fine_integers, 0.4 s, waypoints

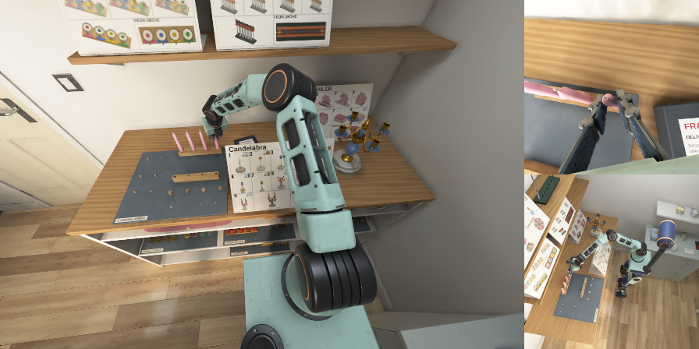R 716 286 113, 46 19 -87, 38 -92 0, 20. Base. Head -7 53. Camera -6 126 716, 60 -7 -80, -11 -99 0
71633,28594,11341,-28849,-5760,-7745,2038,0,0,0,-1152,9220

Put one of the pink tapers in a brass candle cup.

71622,28581,11367,-28843,-5747,-7768,787,-1,-1,0,-1145,9220
